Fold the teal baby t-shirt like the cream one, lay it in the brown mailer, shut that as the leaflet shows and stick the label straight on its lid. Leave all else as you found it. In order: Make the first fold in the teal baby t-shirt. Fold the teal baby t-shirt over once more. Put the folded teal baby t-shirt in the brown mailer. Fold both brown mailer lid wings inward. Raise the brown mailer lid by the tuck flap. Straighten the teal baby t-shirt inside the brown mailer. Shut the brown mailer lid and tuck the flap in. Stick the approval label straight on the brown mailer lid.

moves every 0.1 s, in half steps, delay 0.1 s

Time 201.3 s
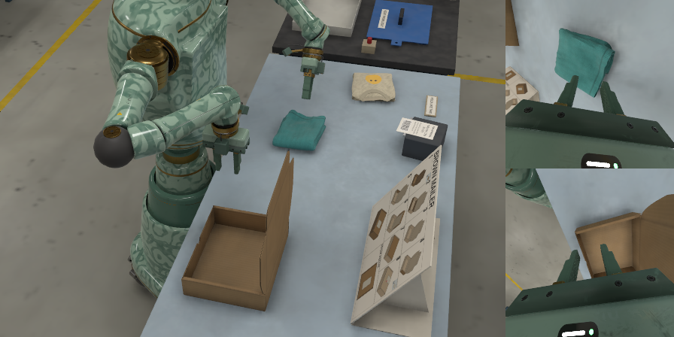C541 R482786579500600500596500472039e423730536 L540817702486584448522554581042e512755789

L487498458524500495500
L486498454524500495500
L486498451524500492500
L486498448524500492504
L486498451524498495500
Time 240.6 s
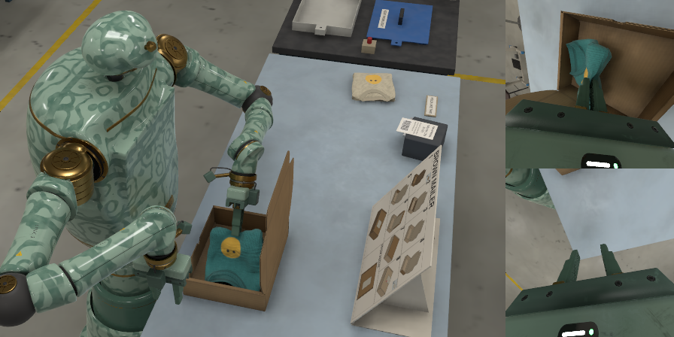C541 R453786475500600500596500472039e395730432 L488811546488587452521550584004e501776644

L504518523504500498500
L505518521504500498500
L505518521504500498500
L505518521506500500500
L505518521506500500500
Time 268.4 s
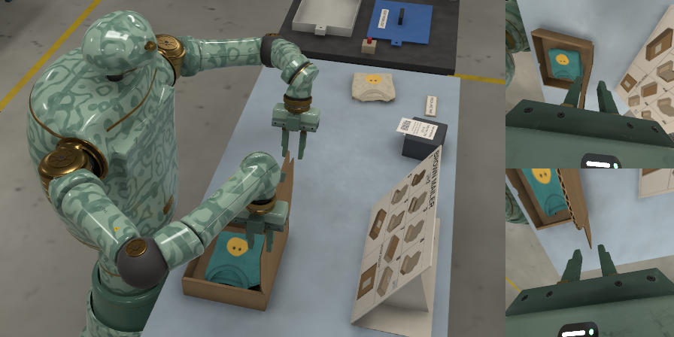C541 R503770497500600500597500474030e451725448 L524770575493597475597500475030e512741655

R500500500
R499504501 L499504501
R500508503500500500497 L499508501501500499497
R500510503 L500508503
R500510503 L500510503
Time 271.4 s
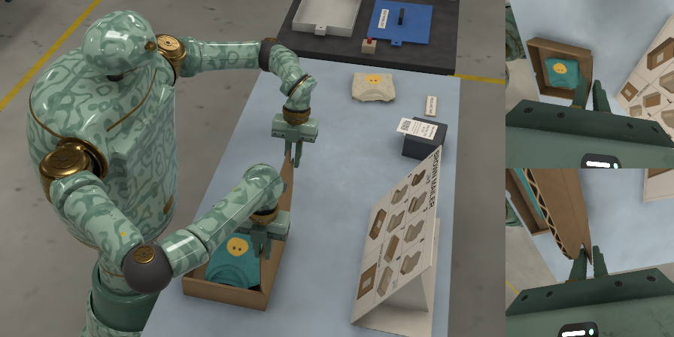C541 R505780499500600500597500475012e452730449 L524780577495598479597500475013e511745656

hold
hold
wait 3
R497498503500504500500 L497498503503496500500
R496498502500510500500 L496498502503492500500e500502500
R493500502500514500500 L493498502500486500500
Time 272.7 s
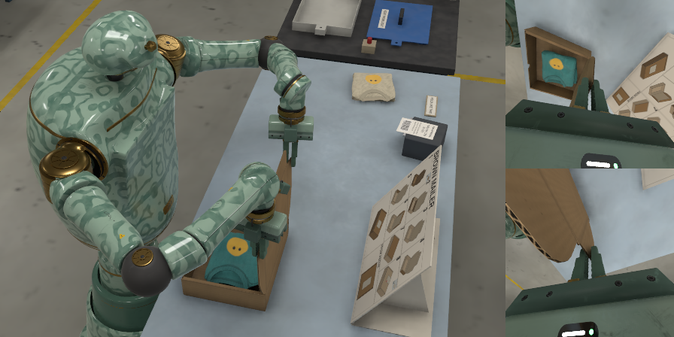C541 R502780500500600500589500454007e452732449 L522780578500598480600500497007e510744657

R492500506500528500500 L490500499500472500500
R492500506500528500500 L490498499500474500500
R490500507500528500500 L489498498500472500500
R492498509500528500500 L489498498500472500500
R492498509501528501497 L490498496499472501500
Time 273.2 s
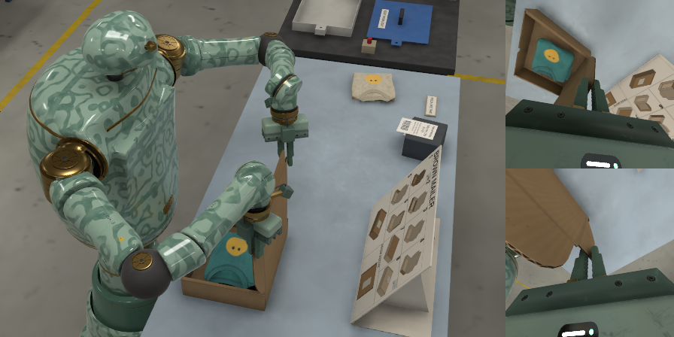C541 R500780501500600499574499433009e451733449 L519780578505598481597500523009e510742658

R493500510501528501507 L489498495499472501497
R493500510501528501510 L489500495499472499506
R493498510500528500500 L491500495499472499490
R495498509501528499491 L493498496500472500497
R495500509501524499500e500516503 L493498496500474500500
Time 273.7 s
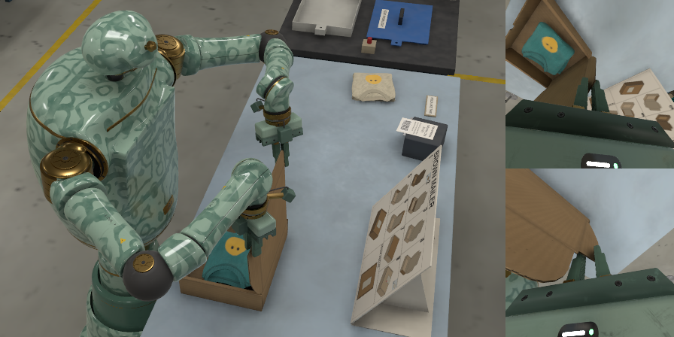C541 R499779503500600500554500416011e452735449 L517780577510598482589500546004e511740657

R495500506500522500500e502516504 L493500496500478500504e504498493
R496500504501518501500 L494500497500482500500e504500493
R499500504501512501497 L494498497500488500500
hold
hold
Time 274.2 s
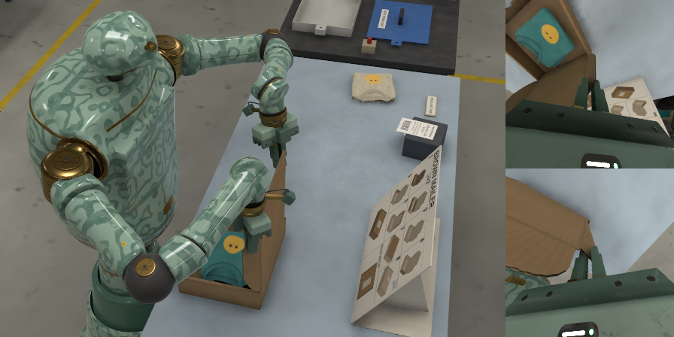C541 R498779504500600500543500410008e452738450 L516780576512598484581500558008e512739656

hold
hold
R497500503500508497500 L497500497499494501500
R496500504500516497500 L496500496499486501500
R496500504501520496500 L494500495499482499500
R497500506501520496500 L494500495499482499500
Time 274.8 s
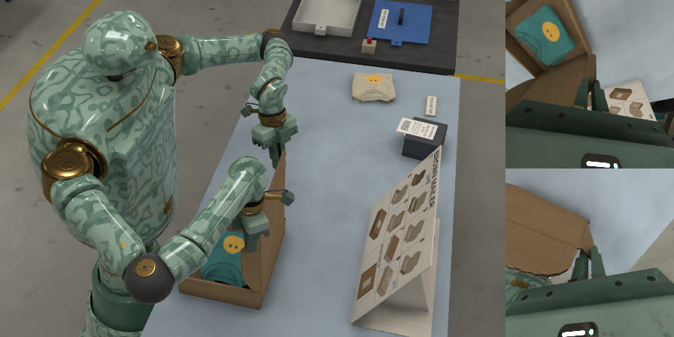C541 R497779505502600500535499406007e452739450 L515780576514598484576500565008e512738655

R497500506501520496504 L493500496500482500500
R499500507503520497500 L493498496500482500500
R497500506503516497497 L496498496500486500497
R497500503501508499495 L497498497500492500500
hold
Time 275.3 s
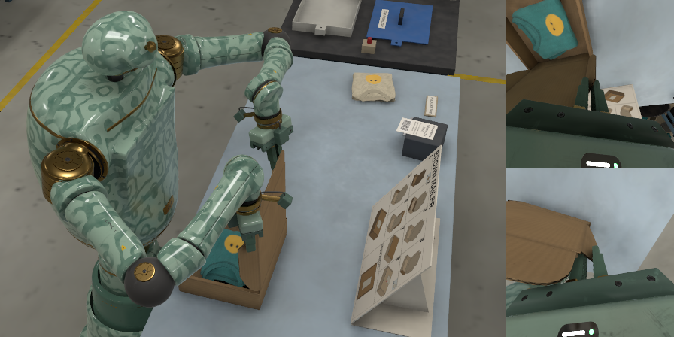C541 R497779506504600501521500402009e452740450 L514780575515598486567500574007e513736653

hold
R500500500500498500505 L500500500500502500508
R500500500500496500513 L500500500500504500516
R500500500501492499500 L500500500500508500500
R499500499501488499507 L500500500500510500507
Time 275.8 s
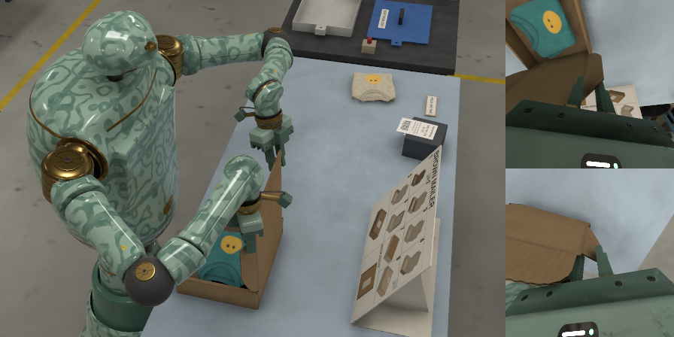C541 R497779506505600501525500403022e451740450 L514780575515598485569500572023e513736654

R499500499501486499500 L501500501500512500500
R500500497500486500500 L501498501500514500500
R498498496500482500500 L500498503500516500500
R496498493500478500500 L500500506500516500500
R494500489500474500500 L500500508500518500500
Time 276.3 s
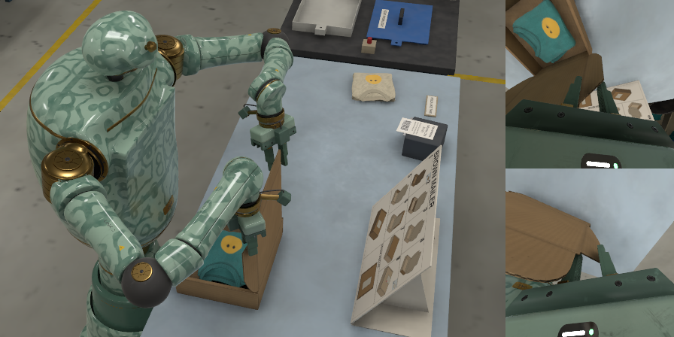C541 R497780505505600502540500408029e450739449 L515780575513598484578500562030e512738655

R494500486500472500500 L499498510500520500500
R494498486500470500500 L500498511500520500500
R493498488500472500503 L500500511501520499503
R494500492500480500500 L499500510501514499500
R496500493500486500500 L497500506500510500500
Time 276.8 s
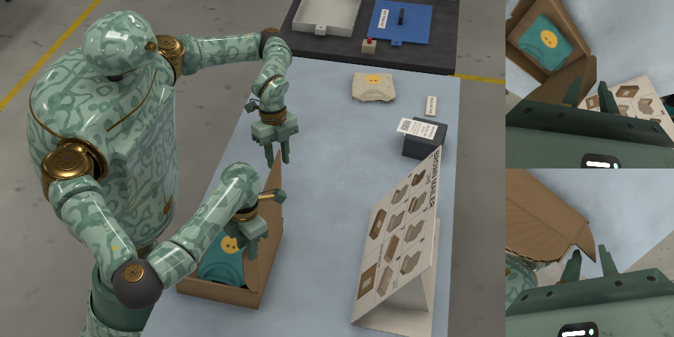C541 R496780502504600503561500421032e447737446 L515780578510598482588500548033e511739659

hold
hold
L500498500
hold
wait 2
R500498500500494500495 L499500501500504500495
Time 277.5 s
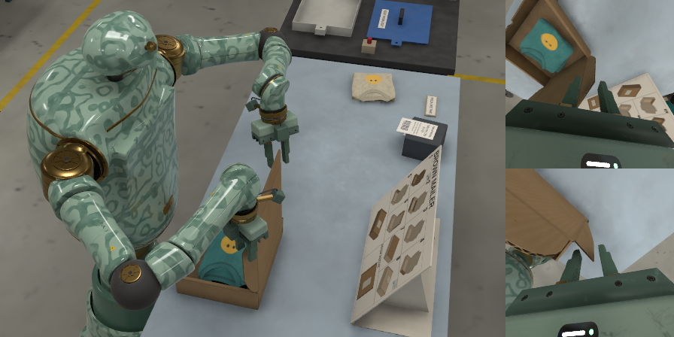C541 R495780501504600503563500423032e446737446 L515780578509598482589500546033e510739659

R500498500500486500500 L499500504500510500500
R499498499499478499494 L496500507499518499493
R499500499499472499493 L496500507499524499493
R499500499500470500495 L496498507500526500494
R500498497500470500493 L496500507500524500493
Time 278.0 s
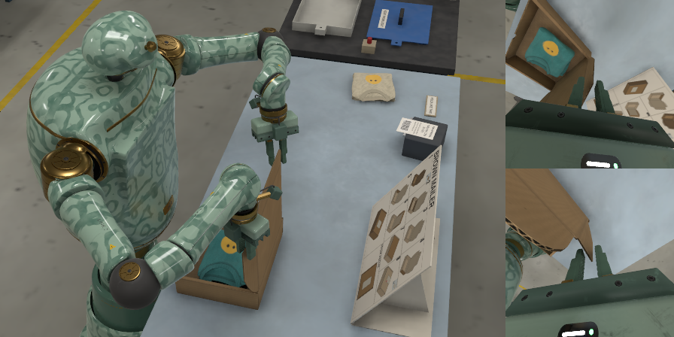C541 R495780501503600504578500437018e446736445 L514780580506598480595500530018e509741661

R500498497500476500500 L496500507500520500500
R499500499500484500500 L497498506500514500500
R499500501500492500500
hold
R500498500
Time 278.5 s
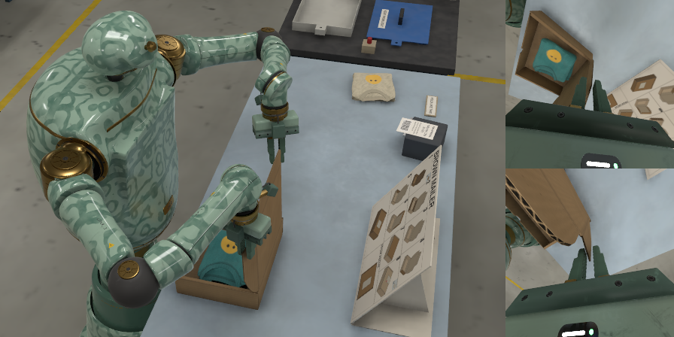C541 R495780500503600504585500448013e446735445 L514780581504598479598500520014e508741662

R500498500500500500496 L497500500500500500496
hold
L500500500
hold
hold
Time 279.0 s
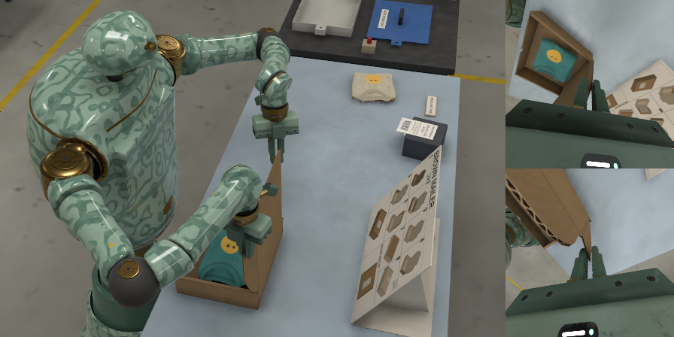C541 R495779500503600504585500448009e446734445 L514780581504598479598500520009e508741662

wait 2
R499500499501500499503 L497498500500500500503
R499500499501500499503 L499500501500500500503
R497500500500500500503 L500500500500500500496
R499498501499500501495
hold
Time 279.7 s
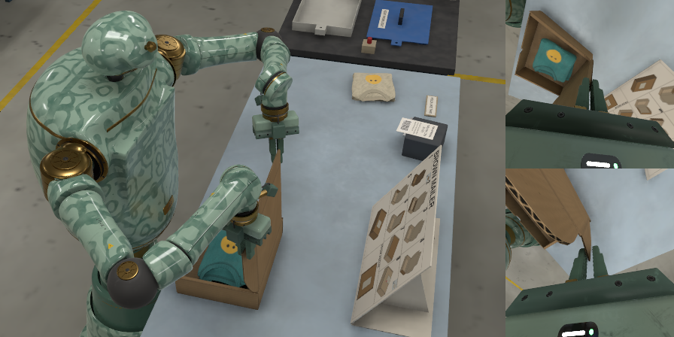C541 R495780500503600504585500448004e446735445 L514780581504598479598500520005e508741662

hold
hold
R500500500501500499497 L497498500501500499497
hold
L499500501500500500500
hold
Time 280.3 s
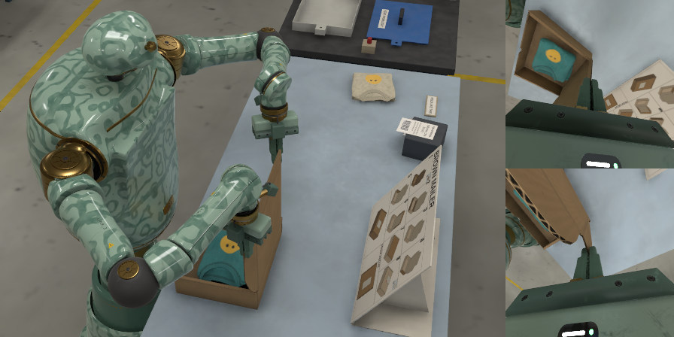C541 R495779500503600504586500448002e446734445 L514780581505598480598499520002e508741662

hold
hold
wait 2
R494500500501508501500 L499498499500494500500
R493502502501514501500 L497498497499488501500
R493502502503518500500 L496498499499486501500
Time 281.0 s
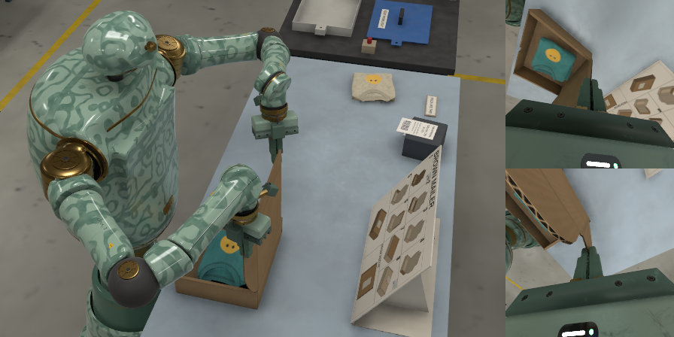C541 R495779501503600504583500444002e446735445 L514780580505598480597500524002e509741662

R492502503503518500500 L493498499499484501500
R493500504503520500500 L493498499500482500500
R493500504503524500500 L493498499500478500500
R492500506503526500500 L491500497499478501500
R492500506501526499500e497518500 L491500497499476501500
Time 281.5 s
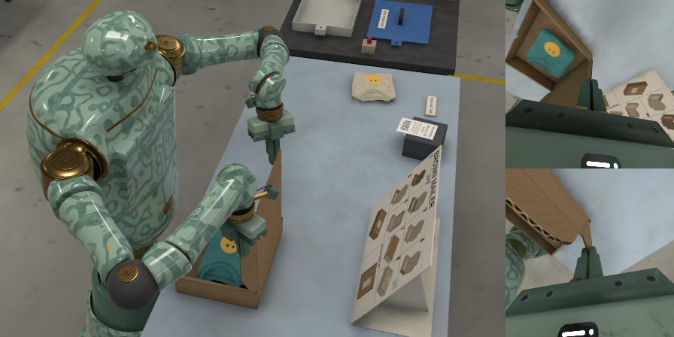C541 R493779502504600504570500429002e445736445 L512780580509598481592500539002e509739661

R492500509503528497500 L491498497500474503500
R492500509504530498500 L490498496501474501500
R492500509504532498500 L490498496501472501500e508496486
R493500510503532497500 L491500495499472501500
R495500511503532497500 L491500495499472501500
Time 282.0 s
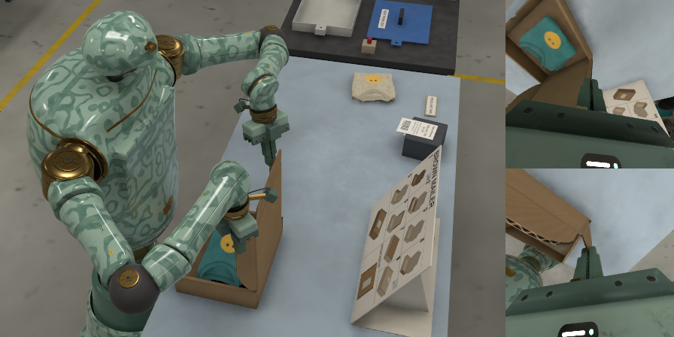C541 R491779504507600504549500413002e446740445 L510780579513598483580500560003e511738658

R496500510503532497500 L491500495500470503500
R496500510503534497500 L491500492500470503500
R496500510503534497500 L491500492500470503500
R498500511503532497500 L493500493501470501500
R498500511501532496500 L493500493501472501500
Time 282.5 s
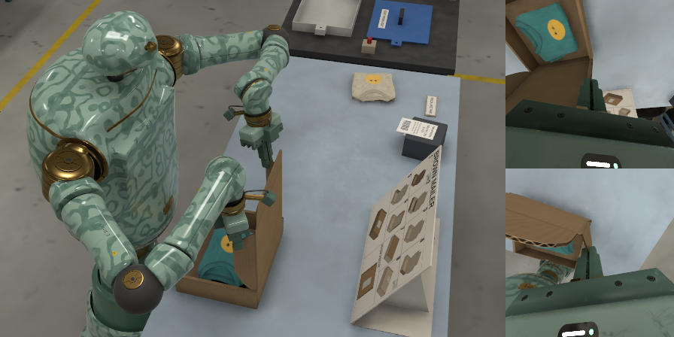C541 R490779507509600502522500402002e447742447 L508780577517598487561500579003e513734654

R498500511501532496500 L493498493499472501500
R499500510501530496500 L493498493499472501500
R499500510501530496500e507496507 L496498493499474501500
R499500510501528496500e506490503 L496500493500476503500
R502500510501526496500e509498508 L496498493500476503500
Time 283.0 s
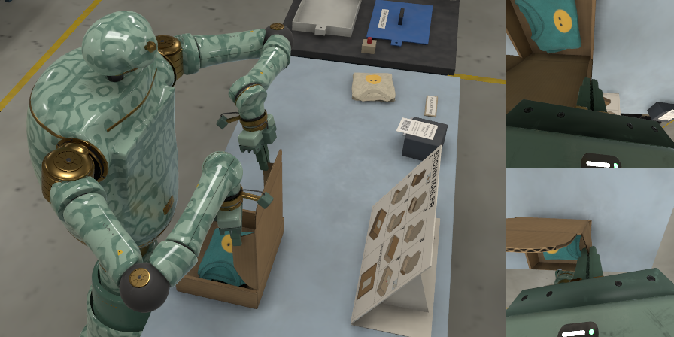C541 R490780510512599499495500400002e450742449 L507780575519598491542500591003e515730649

R500500508500524497500e509498505 L496498493501478501500
R502498507500522497500 L497498494500480500500
R502498507500520497500e507492504 L497500494499482501500
R500500506500518497500 L498498496499484501500
R500500506500516497500e504492501 L497498497499486501500
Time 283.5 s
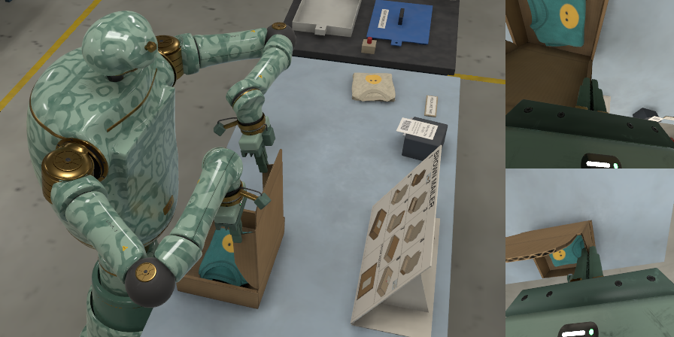C541 R491780512512599497476500403002e452741450 L506780573521598495526500597002e516727644

R500500503500510497500 L497498497499490501500
R500498500
hold
R499498499499502499500
L499500501
hold
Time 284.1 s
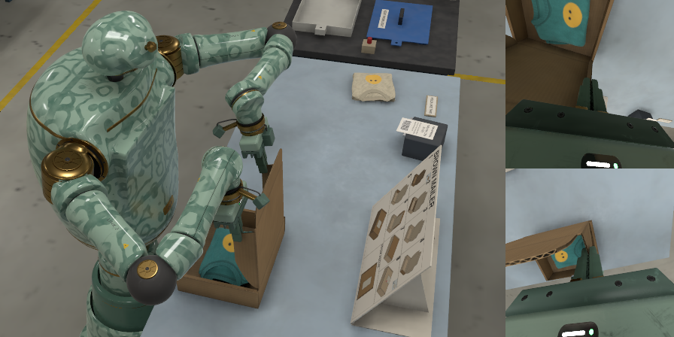C541 R491779512513599496472500404002e453740451 L506780572521598495522500597002e517727644

R500500500501502499510 L499500501501498501510
R501500501500502497506 L497498500501498501506
R502500504499502499500 L498498496
R502500510499504499503 L498498493499496501505
R503502511500504500509 L497500492500494500509
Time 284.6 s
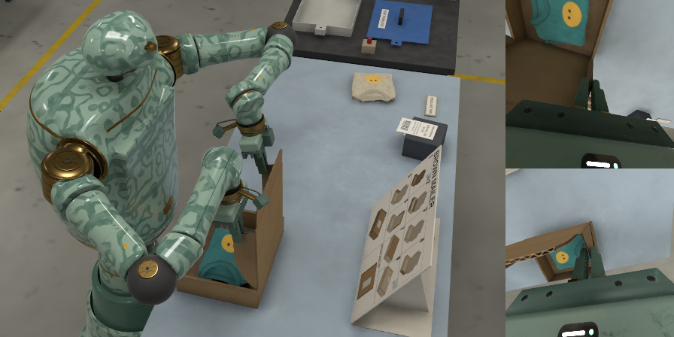C541 R491779513513599496471500404007e454740451 L506780572520598496521500598008e517726643

R503502511500504500500 L495500490500494500500
R503500511500506500504e510494507 L495500487500496500503
R503500511501508499500 L498500487500494500500
R503498511501508499500 L500498489500492500500
R505498510500506500500 L498498490499492501500
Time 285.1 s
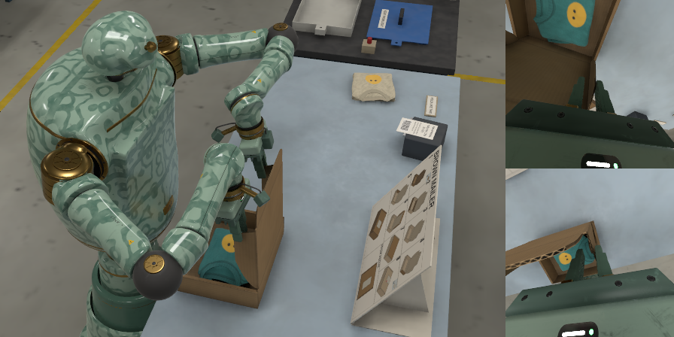C541 R492780515513599495465500406021e456739453 L505780569520598497515499599021e518724638

R505498510500508500500e510492510 L498498490499492501500
R503500508500508500500e507492507 L500500492500492500500
R503500508500508500500 L500500492500492500500
R504498507501506499500 L498500493499492499500e503504494
R504498507501506499500 L498500493499494499500
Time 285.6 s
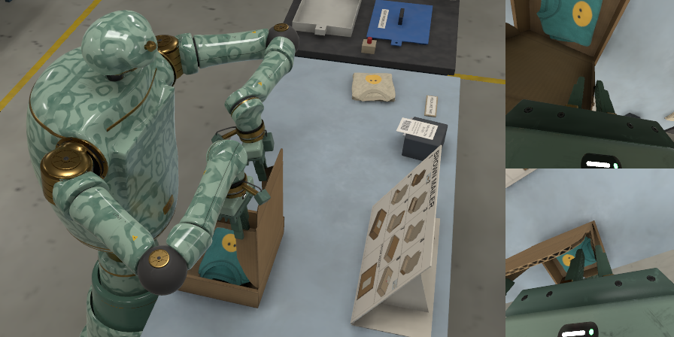C541 R493780517513599494458500409021e458738455 L506780567520598499508499600021e518724635

R504498507500506500500 L500498492499494501500
R504498507500506500500e506492505 L500498492499494501500
R504498507501506499500e504488504 L501498493500494500500
R504498507501504499500e504488504 L500498494500496500500
R503500506500504500500 L500500494
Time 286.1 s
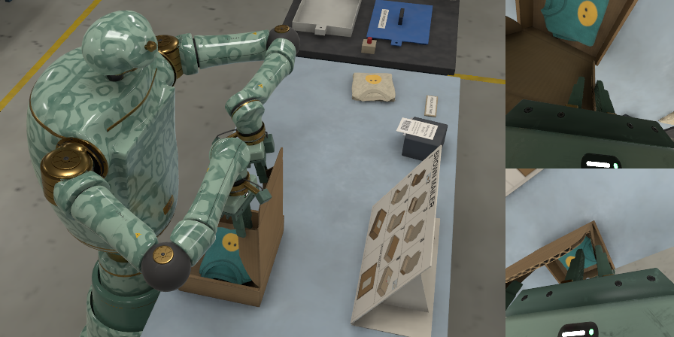C541 R494780518513599493453500412021e459736457 L506780566520598501502499600021e518723633

R502500504 L500500494497498500500
hold
hold
L500500500500500500500
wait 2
L499498501500502500497
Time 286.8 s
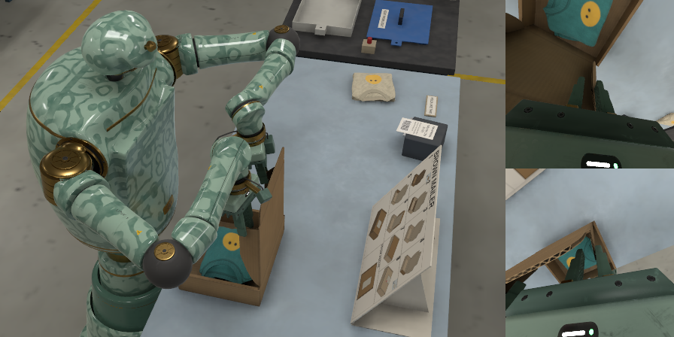C541 R495780519513599493451500413021e460736457 L506780565520598501500499600020e518723633

L499498501500502500495
L499498501
L500500503499500499497
L500500503
L499500504499500501497
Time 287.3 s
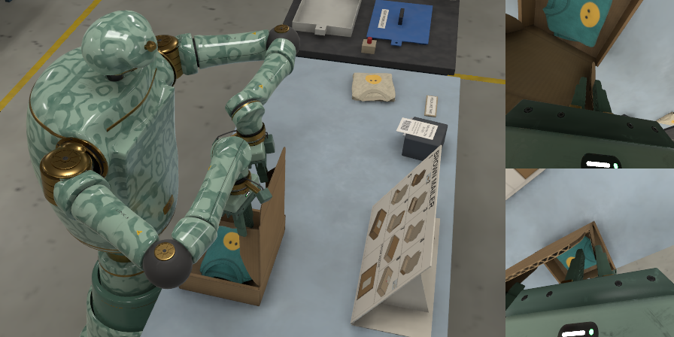C541 R495780519513599493451500413021e460736457 L506780566521598500500500600014e518723633

hold
L500500503500500500500
L500500503
L500498503500500500497
L499498504
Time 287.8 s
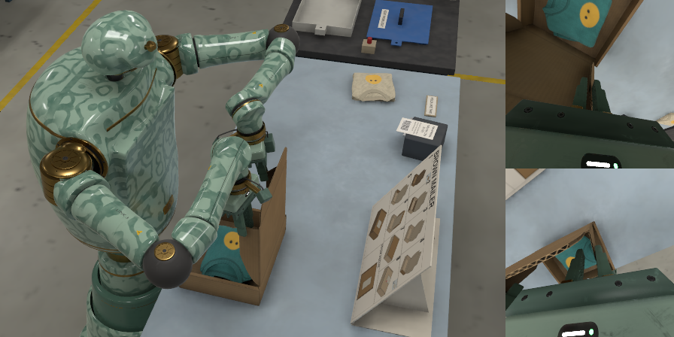C541 R495780519513599493452500412021e460736457 L506780567520598500500499600007e518723634

hold
L499500501
L499500501500500500497
L499500504
hold
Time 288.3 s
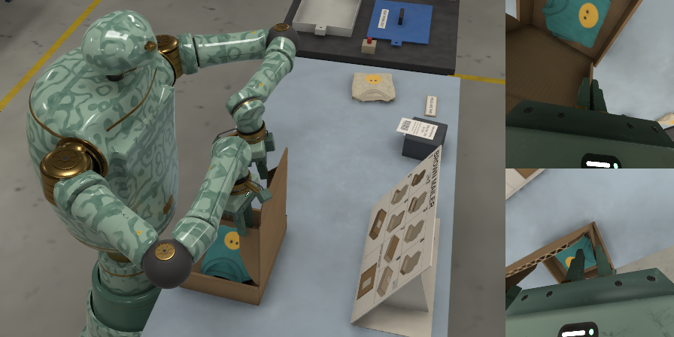C541 R495780519513599493452500412021e460736457 L506780567520598501500499600003e518723635

hold
L500500500499502499497
hold
hold
hold
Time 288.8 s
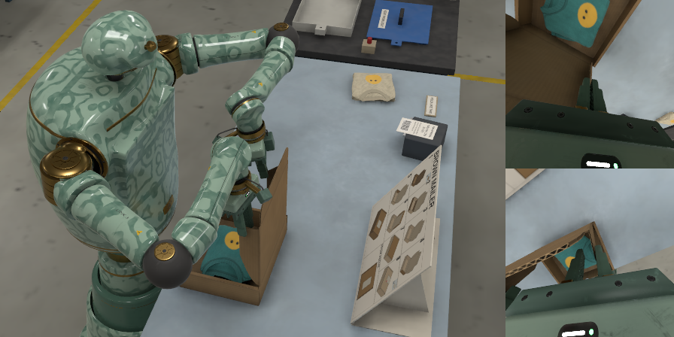C541 R495780519513599493452500412021e460736457 L506780568521598501500499600003e518723635

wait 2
R501498501500500497500 L499500499499500501500
R501498501498500493500
R500498500495500487500
R501498499491500483500e501482499 L499500499
R501498499490498482500e503470500
R500498500491498480500e503466500
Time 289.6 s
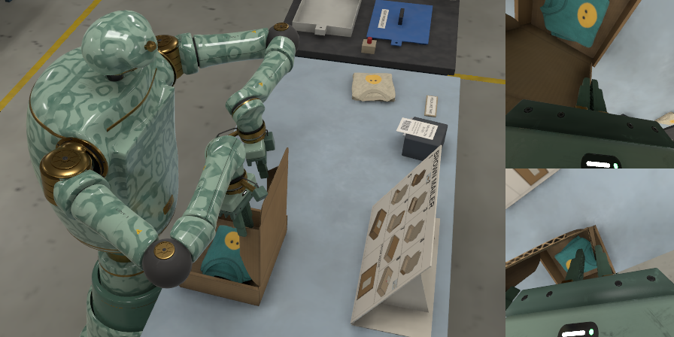C541 R495780518522597488452500412021e460732457 L506780568520598501500499600003e518723635

R500498500491498480500e503466500
R500498497492500482500e501466501
R500498497494500486500
R499498499495500490495e501480501
R497498497
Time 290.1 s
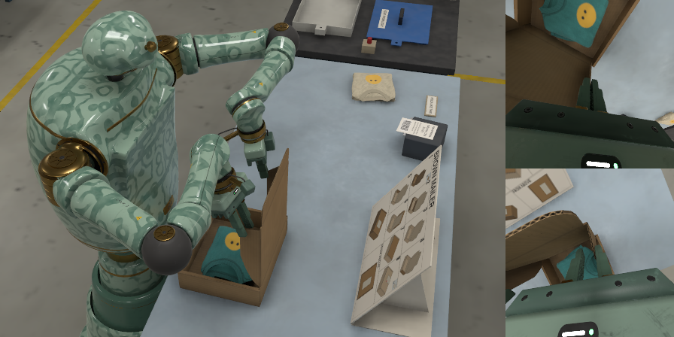C541 R495780518536591481453501412019e461725457 L506780568520598501500499600002e518723635

R497498497499500499494e499486499
R497498497e497490497
R497498497500498500496e496496496
R496498496
R496500496501500501497
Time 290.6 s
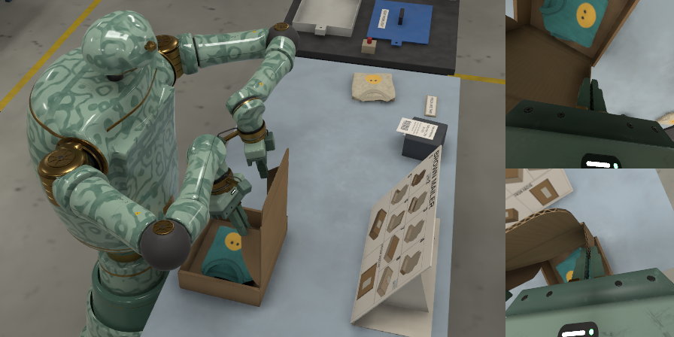C541 R494779516538591480453500412005e460723457 L506780568520598501500499600002e518723635

R497500497
R499498499
hold
hold
hold
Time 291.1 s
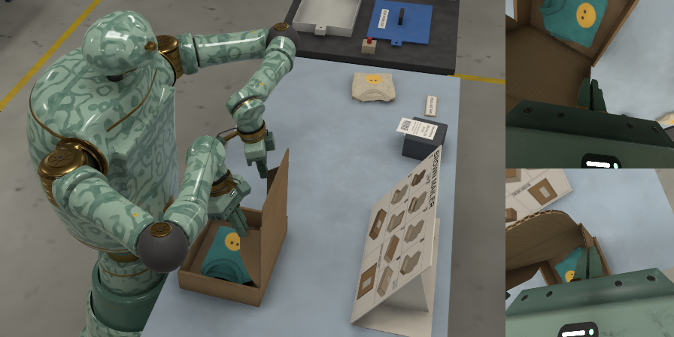C541 R494780516537591480453500412002e459723456 L506780568520598501500499600002e518723635

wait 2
R499500501500502500500
R497500503499504499500
R499498504499508499500
R502498507500512500500e512488514
R504500507501516499500
